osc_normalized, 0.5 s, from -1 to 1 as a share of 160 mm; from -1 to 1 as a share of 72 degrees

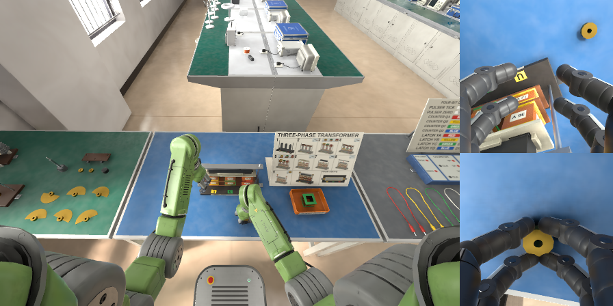R 367 -76 834, 0 0 -100, 28 -96 0, 3, tips 18 -9 146, 18 10 146, -18 9 146, -18 -5 146. L 460 140 993, 0 0 -100, 41 91 0, 35, tips 18 26 147, 18 -26 147, -18 -26 146, -18 26 147. Base. Head 0 52. Camera 107 1 1671, 61 0 -79, 0 -100 0

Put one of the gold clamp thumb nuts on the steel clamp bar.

[0.002, 0.001, -0.001, 0.000, 0.000, 0.000, 1.00, 0.001, 0.141, -0.114, 0.000, -0.180, -0.175, 0.000, -0.178, -0.176, 0.000, 0.180, -0.191, -0.002, 0.447, -0.476, -0.002, 0.002, 0.388, 0.44, 0.000, 0.000, 0.000, 0.000, 0.000, 0.000, 0.000, 0.000, 0.000, 0.000, 0.000, 0.000, 0.000, 0.000, 0.000, 0.000, 0.000]
